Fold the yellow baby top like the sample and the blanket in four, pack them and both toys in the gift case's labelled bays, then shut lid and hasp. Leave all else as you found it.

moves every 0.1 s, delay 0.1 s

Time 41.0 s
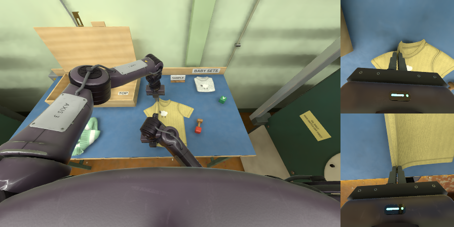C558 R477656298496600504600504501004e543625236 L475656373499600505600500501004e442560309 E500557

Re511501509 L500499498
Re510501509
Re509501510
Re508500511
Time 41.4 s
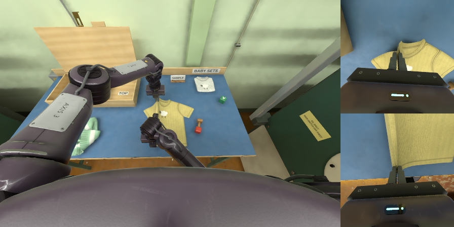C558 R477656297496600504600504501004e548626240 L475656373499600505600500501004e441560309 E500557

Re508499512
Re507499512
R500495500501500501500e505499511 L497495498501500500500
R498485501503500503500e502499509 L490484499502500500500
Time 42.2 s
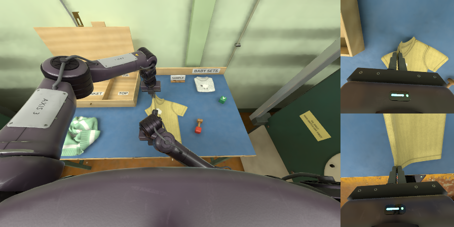C558 R476646299490599511600510501004e552625248 L468645373499599512600500501004e428552308 E500557

R497475503504500504500 L485474500504500500500
R497475503505500504500 L484474500504500500500
R496475502505501503500 L484474501504500500500
R496475502504501503500 L484474500504500500500
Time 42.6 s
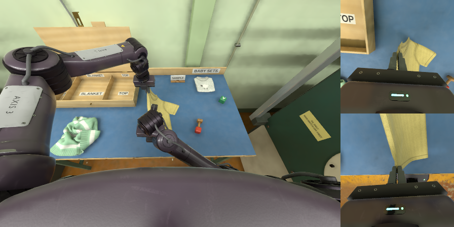C558 R474635301485597518599515501004e551624252 L461634374500598518600500501004e418546305 E500557

R496476503504500504500 L485474500504499500500
R495478503504501504500 L487475501504498499500
R495479502503501504500 L488476500503497499500
R495480502503501504500 L488477500503497499500
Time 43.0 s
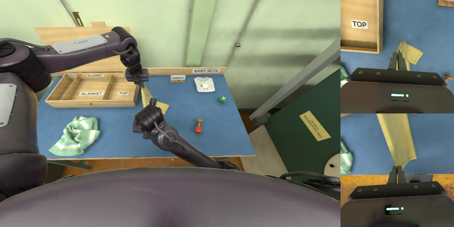C558 R472625302480595523598521501004e549623255 L454623375500597524600499504004e410541301 E500557

R495481502504501504500e495497510 L488478500504497499500
R494480502504501504500e495497511 L488477500504497499500
R494480503503501505500e493497508 L488476500504497500500
R494480503503501505500e493497507 L489476500504497500500
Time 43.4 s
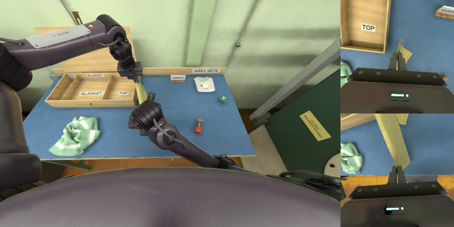C558 R469616304474592528596527501004e547621260 L449613375500596529600497508004e404537297 E500557

R495480503504501504500e493496508 L488477500504496499500e491489492
R495480502504501504500 L488477500504496499500e493484491
R495480502504501504500 L488476500504497499500e493485491
R495480502504501504500 L488476500504497499500e492490491
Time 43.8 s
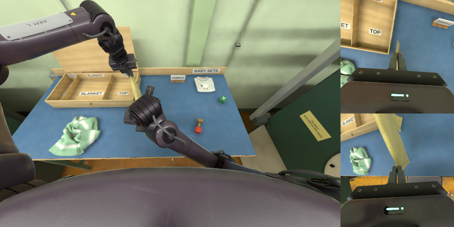C558 R466608305469589534595532501004e545620263 L443603376500594535599495513004e400531292 E500557

R494479502503501504500 L489477500504497499500
R494480502503501504500 L488477500504497499500
R496484502503501504500 L490481500503497500500
R499492501 L496490500
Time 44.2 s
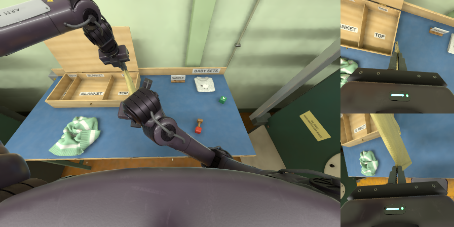C558 R463600307465585539593537501004e542618267 L438594376500592540598493517004e396528288 E500557

L501497499
R502499499 L502499499
hold
hold
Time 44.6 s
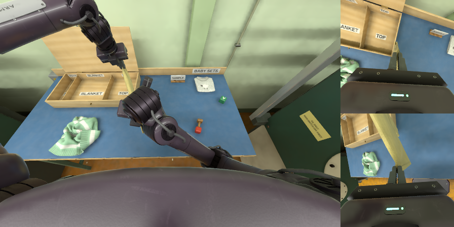C558 R463599307464585539592538501004e542617267 L437593376499592540598493517004e396528288 E500557

hold
R501499498
hold
hold
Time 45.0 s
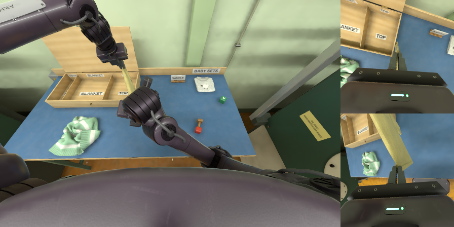C558 R463599307465585539592538501004e542617267 L437593376499592540598493517004e396528288 E500557

hold
hold
hold
hold
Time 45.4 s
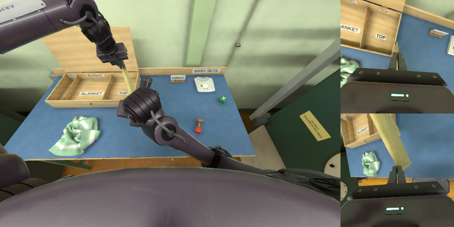C558 R463599307465585539593538501004e542617267 L437593376499592540598493517004e396528288 E500557

hold
hold
hold
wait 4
R503505497499500499500 L509505499500501499500
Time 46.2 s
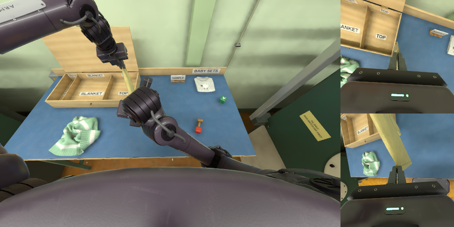C558 R463599307465585539592538501004e542617267 L437593376499592540598493517004e396528288 E500557

R505510496498499497500 L516511500500503499500
R506512497497499497500 L520514501499503500500
R507512497497499497500 L520513501499503500500
R507512497497499497500 L519514500499503499500
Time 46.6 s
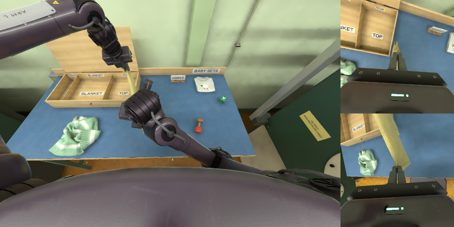C558 R465604306467588535594534501004e543619264 L444598377501592539599493514004e399530292 E500557

R506511496497499496500 L518513500500503499500
R505511496497499496500 L518513500499503500500
R505511497498499497500 L519513500499503500500
R506512497498499497500 L519514500499503499500
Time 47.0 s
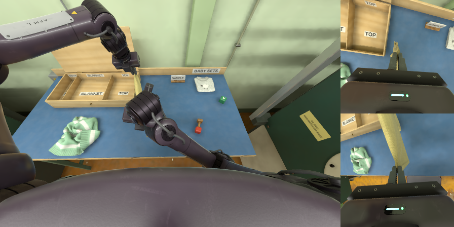C558 R467609305472591531596529501004e544620262 L452605378504593537599492509004e403533295 E500557

R507512497497500497500 L519514500499503499500
R506511497497500497500 L519513500500503499500
R506511497497499497500 L519513500500503500500
R506511496497499496500 L519513500499503500500
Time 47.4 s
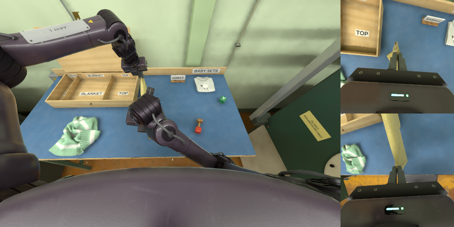C558 R469614304476593527597525501004e545621260 L459611378507593536600491504004e407536298 E500557

R507512497498499497500 L519513500499503499500e514504508
R510512498498499498500 L519513499
R514512497498500498500e510504494 L519513498500501499500
R516513497498500498500e512504493 L518514498500500498500
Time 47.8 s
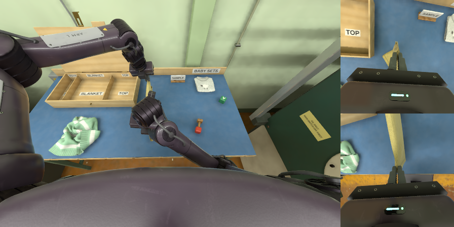C558 R473620304480595523598521501004e548622257 L468617378509593534600490501004e413538301 E500557

R516513498498500499500 L518514498
R516513498498499499500 L519514498501500498500
R516513498498499498500 L519515498
R516513498 L518514498500500498500
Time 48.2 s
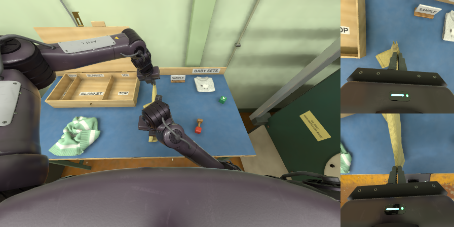C558 R479626303482596520598518502004e553624252 L475624378511593535599488501004e417542304 E500557

R516513498499500499500 L518514498500500498500
R516513497498500498500 L518514498501500498500
R515513497498500498500 L519515497
R515513498498500499500 L518514498500500498500
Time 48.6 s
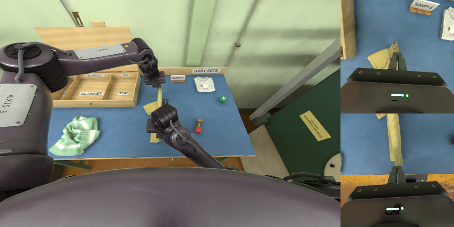C558 R486632303484597517599516501004e557625247 L483631378514593535599485501004e421546306 E500557

R516513498498500499500 L518514498
R516513498498500498500 L518514498500500498500
R515513498 L518514498
R515513498498500499500 L516514498501500499500
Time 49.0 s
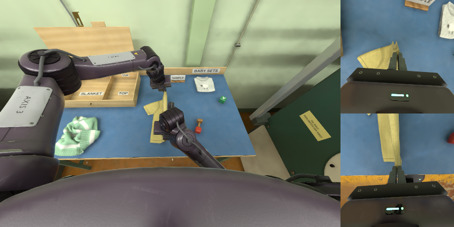C558 R493638302486598514599514501004e561626240 L491638377516593534598483501004e427551308 E500557

R515514497497499499500 L515514497501500499500
R515515497497499498500 L515514497
R514515498497500498500e503500492 L515514498500500499500
R514514498497500499500e502500492 L515514498500500499500
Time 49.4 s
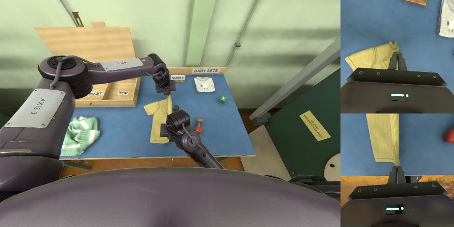C558 R499645302487599510599513501004e562626235 L498644377517592535598482501004e432555308 E500557

R515514498497500499500e500500489 L515514497500500499500
R515515497497500498500e497500486 L515514497
R514514497497500498500e493500485 L515514497501500499500
R514514497497499499500e491500485 L515514498
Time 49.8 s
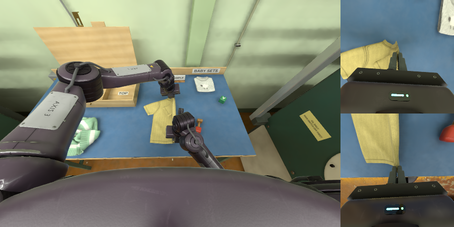C558 R506651301489599505599511501004e562626228 L504651376518592535598481501004e438559309 E500557

R514514498498499499500e491499485 L515514498500500499500
R514515498498500498500e490499487 L515513497500500499500
R514514497497500498500e491499489 L514513497500500499500
R513511497 L513511498
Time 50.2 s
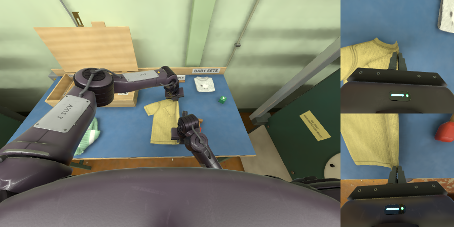C558 R512658301491600501600509501004e558625222 L511658376519592535598479501004e445564308 E500557

R512509498 L511508497
R511509498e493498490 L511507497
R511508498 L511507498
R511508497 L511507497
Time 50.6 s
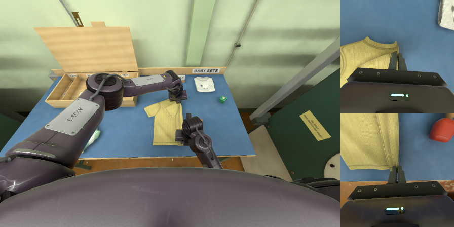C558 R517663300491600500600509501004e556624217 L516662375519592534598479501004e452567307 E500557

R510507498e493499493 L510506497
R506504498 L506503498
hold
R500500499
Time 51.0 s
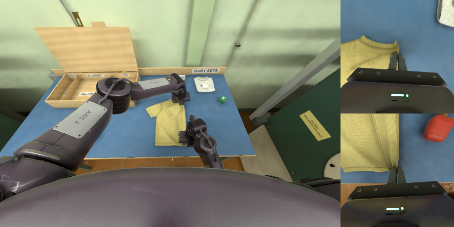C558 R521665300491600500600509501004e554623214 L520664375519592535598479501004e455569306 E500557

hold
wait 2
L499499499
R499500500
hold
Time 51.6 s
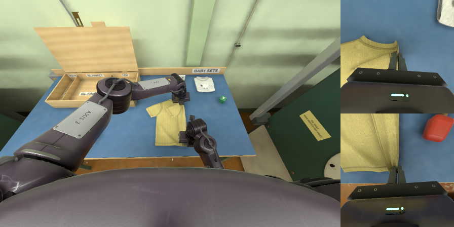C558 R521665300491600500600509501004e554623215 L520664375519592535598479501004e455569306 E500557

hold
L499499499
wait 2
Le497510497
Le496517496
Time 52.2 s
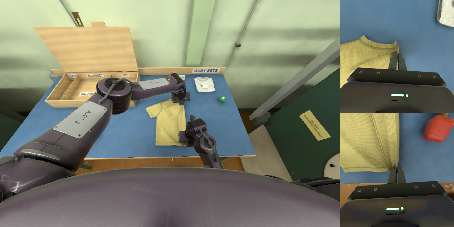C558 R521665300491600500600509501004e554624215 L520664375519592535598479501004e454570306 E500557

Le497518495
Le498516495
Le498517494
Le498518493
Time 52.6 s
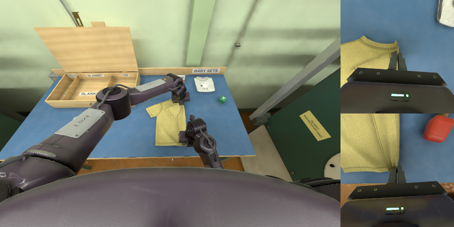C558 R521665300491600500600509501004e554624215 L520664375519592534598479501004e452578304 E500557

Le498517493
Le499517493
Le500517492
Le501516491
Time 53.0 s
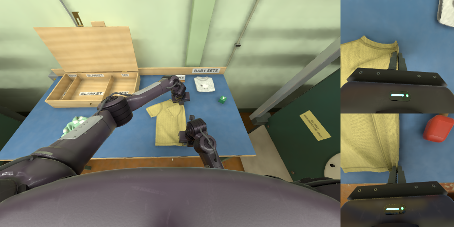C558 R521665300491600500600509501004e554624215 L520664375519592534598479501004e451585300 E500557

Le501516490
L500499499e502517489
Le503517489
Le504516489
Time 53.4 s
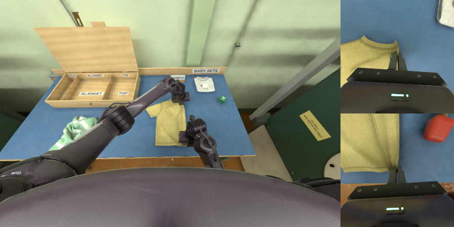C558 R521665300491600500600509501004e554624215 L520664375519592534598479501004e451593296 E500557

L500499499501500500500e504512491
R502500499500500501500 L501500499502500504500e508504495
R504500499 L503500499503500507500
R504500499500500501500e488499497 L504500499503499508500
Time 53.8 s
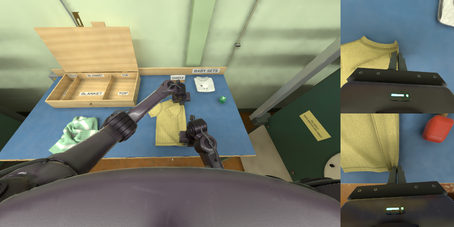C558 R522665300490600500599510501004e553623214 L521665375514592536599484500004e454596293 E500557

R504500499500500501500 L502500500503499509500
R504500499500500502500 L503500499503500509500
R504499499 L503500499503500509500
R504499499500501501500e487498499 L503500499503500508500
